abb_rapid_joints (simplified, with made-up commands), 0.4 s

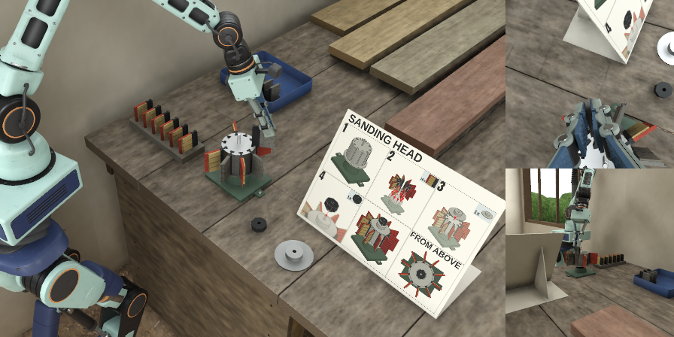R joints 12 32 -36 101 16 33 16, 446 -411 190, 14 -35 -93, -93 -37 0, 8. Torso joints 365. Base. Camera -578 -928 1105, 65 35 -68, 50 -87 3
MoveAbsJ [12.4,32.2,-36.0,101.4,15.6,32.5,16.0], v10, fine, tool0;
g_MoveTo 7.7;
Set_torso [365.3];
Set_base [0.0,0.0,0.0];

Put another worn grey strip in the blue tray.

MoveAbsJ [7.6,31.0,-36.0,95.8,14.6,38.4,14.5], v200, fine, tool0;
g_MoveTo 0.0;
Set_base [0.1,0.0,0.0];
